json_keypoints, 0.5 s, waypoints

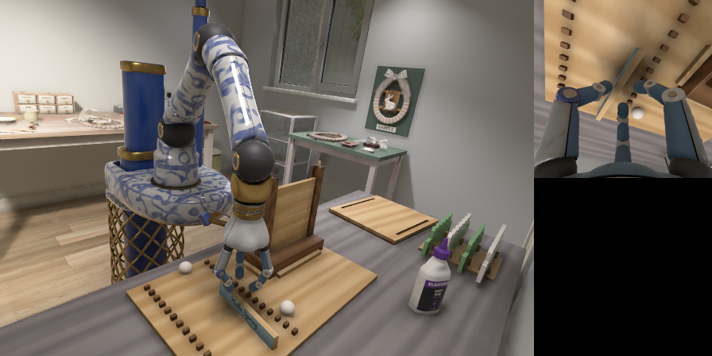R 539 -134 882, 0 -1 -100, 10 100 -1, 35, tips 0 -26 146, 22 13 146, -22 13 147. Base. Camera 908 -501 1277, -64 71 -31, 71 69 11
{"arm": {"points": [539.2, -132.6, 1002.4, 536.3, -161.2, 882.7, 541.7, -106.4, 882.1], "thumb": [0.0, -26.1, 146.2], "index": [21.8, 12.7, 146.5], "middle": [-21.8, 12.8, 146.6]}, "base": [0.0, 0.0, 0.000]}

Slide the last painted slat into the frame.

{"arm": {"points": [560.1, -133.4, 962.8, 557.7, -157.1, 842.7, 562.4, -109.4, 842.8], "thumb": [0.0, -21.6, 146.2], "index": [17.3, 10.2, 146.5], "middle": [-17.3, 9.8, 146.6]}, "base": [0.1, -0.1, 0.000]}
